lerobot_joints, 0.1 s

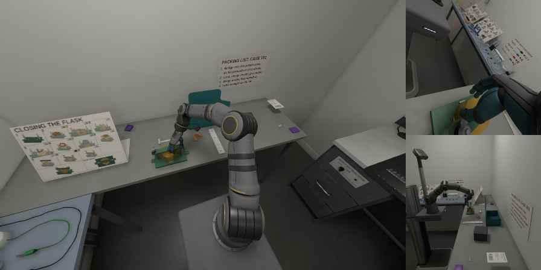R joints 24 47 43 83 5 72 -111, 467 125 112, 0 0 -100, -50 86 0, 37, tips 15 19 104, 18 68 106, 3 68 105. Torso joints 584. Base. Camera 14 134 705, 63 -21 -74, -32 -95 0
{"j1.pos": 24.4, "j2.pos": 47.5, "j3.pos": 43.0, "j4.pos": 82.6, "j5.pos": 4.7, "j6.pos": 72.2, "j7.pos": -110.7, "grip.pos": 45, "thumb_x.pos": 14.7, "thumb_y.pos": 18.7, "thumb_z.pos": 104.1, "index_x.pos": 18.0, "index_y.pos": 67.7, "index_z.pos": 105.7, "middle_x.pos": 3.1, "middle_y.pos": 68.0, "middle_z.pos": 105.0, "t1.pos": 584.3, "forward.pos": 0.0, "left.pos": 0.0, "turn_left.pos": 0.0}

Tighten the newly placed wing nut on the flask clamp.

{"j1.pos": 24.7, "j2.pos": 47.6, "j3.pos": 42.9, "j4.pos": 82.4, "j5.pos": 4.6, "j6.pos": 72.4, "j7.pos": -111.0, "grip.pos": 45, "thumb_x.pos": 12.7, "thumb_y.pos": 20.7, "thumb_z.pos": 104.1, "index_x.pos": 18.0, "index_y.pos": 62.7, "index_z.pos": 104.7, "middle_x.pos": 3.1, "middle_y.pos": 63.0, "middle_z.pos": 105.0, "t1.pos": 584.3, "forward.pos": 0.1, "left.pos": -0.1, "turn_left.pos": 0.0}
